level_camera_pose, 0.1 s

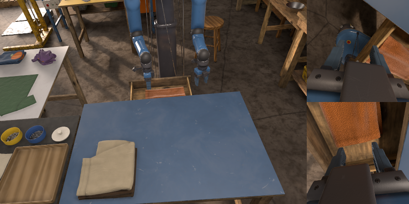R -121 1066 1224, 0 100 -7, 4 -7 -100, 60. L 245 1052 1201, 0 100 -1, -93 0 -37, 60. Base. Camera 1911, -6 71 70, 100 8 0
R470766556500600493504493400060 L561763550500600499407500463060 B500500500

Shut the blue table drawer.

L563764550501600499403501477060
